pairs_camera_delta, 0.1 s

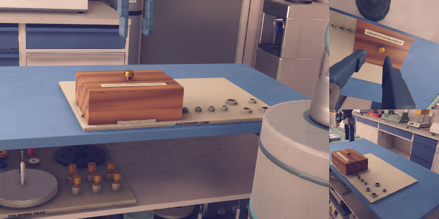R -97 -196 1245, -8 94 32, -94 4 -35, 45. Base. Camera 455, 8 -94 -33

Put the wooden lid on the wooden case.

done
